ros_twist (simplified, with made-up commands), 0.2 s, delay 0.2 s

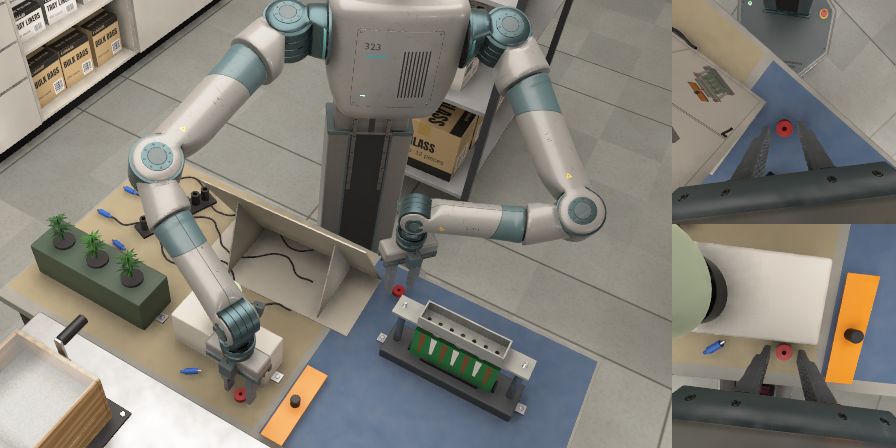R 668 -335 32, 0 0 -100, 57 82 0, 46. L 391 39 33, 0 0 -100, -27 96 0, 46. Base. Camera 1429 -275 1414, -66 9 -74, 6 100 7

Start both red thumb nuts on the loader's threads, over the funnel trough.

right_twist: {linear: {x: 0.000, y: -0.002, z: -0.002}, angular: {x: 0.00, y: 0.00, z: 0.00}}
right_gripper: {position: 0.046}
left_twist: {linear: {x: -0.003, y: 0.002, z: -0.004}, angular: {x: 0.00, y: 0.00, z: 0.00}}
left_gripper: {position: 0.046}
cmd_vel: {linear: {x: 0.000, y: 0.000}, angular: {z: 0.00}}
